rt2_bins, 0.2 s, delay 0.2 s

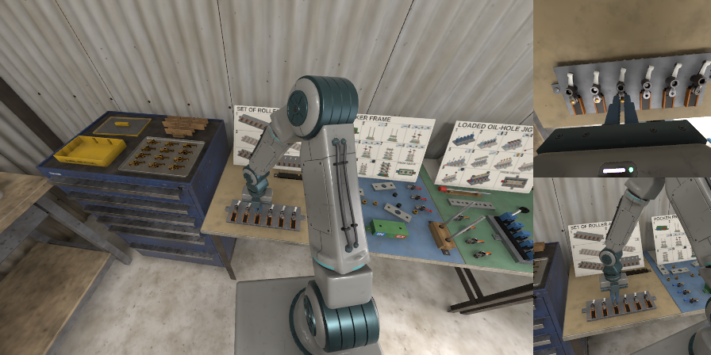R 457 146 57, 0 0 -100, -21 -98 0, 7. Base. Head -4 48. Camera 2 145 756, 67 -5 -74, -7 -100 0

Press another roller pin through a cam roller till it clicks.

0 128 128 128 128 128 128 245 128 128 128 128 128
